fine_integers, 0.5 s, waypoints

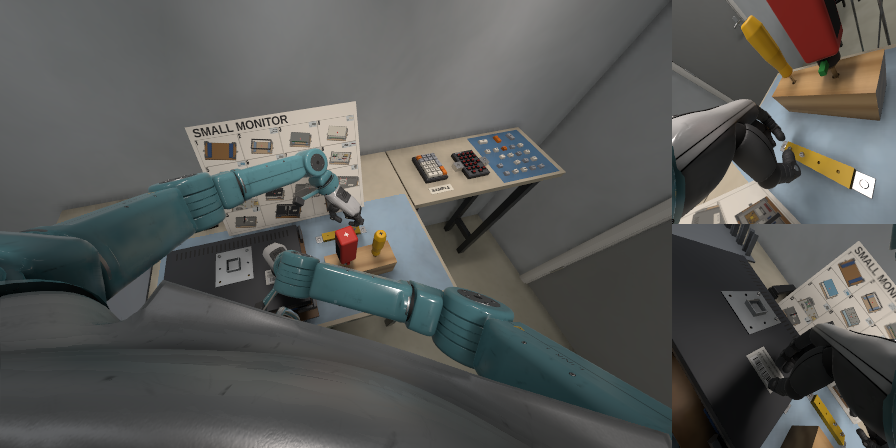R 272 210 83, 0 0 -100, 64 77 0, 20, tips 15 29 124, 21 64 125, 4 64 125. L 474 93 56, -1 0 -100, 7 100 -1, 9, tips 18 -29 107, 18 -64 108, 6 -43 74. Base. Head 16 58. Camera 100 18 663, 51 14 -85, 27 -96 0
27203,20984,8316,-10709,-29527,-1,1966,1484,2942,12449,2103,6375,12508,426,6441,12549,47429,9255,5643,-1070,-31274,81,936,1778,-2932,10661,1752,-6388,10836,645,-4348,7377,0,0,0,2721,10134

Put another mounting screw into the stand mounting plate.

27186,21001,8330,-10704,-29523,-2,1959,1493,2924,12453,2101,6395,12513,430,6448,12487,47786,8728,803,-1355,-31431,-28,916,1780,-2911,10663,1738,-6391,10829,643,-4370,7354,-1,2,0,2727,10130
